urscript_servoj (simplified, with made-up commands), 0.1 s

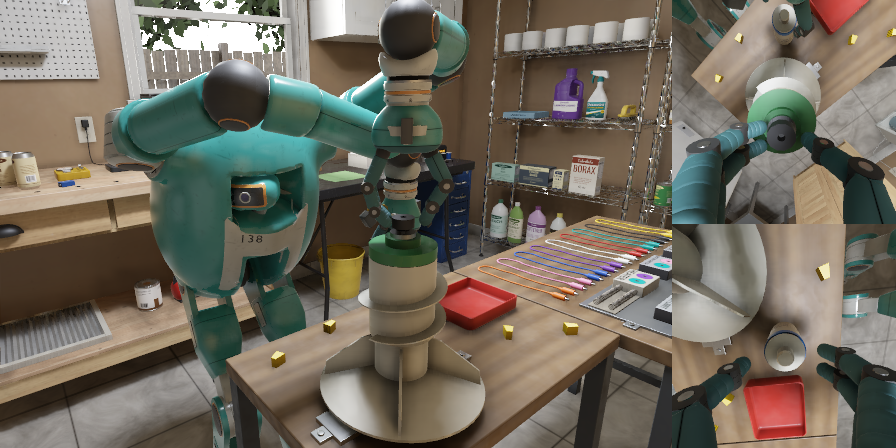R joints 133 19 -96 87 -72 70 91, 407 135 124, -1 0 -100, -100 0 1, 72, tips 0 -45 145, 12 44 146, -12 44 146. L joints 137 39 -90 70 -65 92 107, 556 11 290, 0 1 -100, 68 74 0, 36, tips 0 27 145, 12 -26 146, -12 -26 146. Torso joints 388. Base. Camera 993 -393 459, -80 53 -29, 56 83 -3
right: servoj([2.3151, 0.3239, -1.6813, 1.5188, -1.2524, 1.2169, 1.5960])
right: rq_move(109)
right: set_thumb([0.000, -0.045, 0.145])
right: set_index([0.012, 0.044, 0.146])
right: set_middle([-0.012, 0.044, 0.146])
left: servoj([2.3889, 0.6737, -1.5670, 1.2179, -1.1351, 1.6006, 1.8594])
left: rq_move(181)
left: set_thumb([0.000, 0.027, 0.145])
left: set_index([0.012, -0.026, 0.146])
left: set_middle([-0.012, -0.026, 0.146])
set_torso([0.388])
set_base([0.000, 0.000, 0.0000])

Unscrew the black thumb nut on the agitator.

right: rq_move(108)
right: set_thumb([0.000, -0.046, 0.145])
right: set_index([0.012, 0.045, 0.146])
left: servoj([2.3514, 0.6682, -1.5013, 1.2121, -1.1802, 1.6348, 1.3581])
left: set_index([0.012, -0.027, 0.146])
set_base([0.000, 0.000, -0.0003])
